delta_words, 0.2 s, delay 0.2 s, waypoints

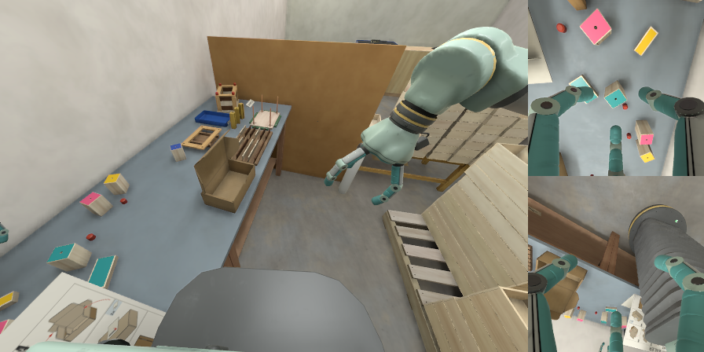R 207 297 285, -26 97 2, -27 -5 -96, 112, tips 0 -64 147, 55 32 147, -56 33 147. L -643 400 151, -6 100 -1, -98 -6 -21, 68, tips 0 42 146, 36 -21 146, -36 -21 146. Base. Head 3 45. Camera 633, 0 71 71, 100 0 0

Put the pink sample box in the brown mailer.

R right 1 tipaway 0 open 1t500500500i500501501m500500500 L left 54 down 19 near 46 tipaway 1 ccw 16 tipleft 1 close 1t500499501i500499500m500500500 B500500500 E499500
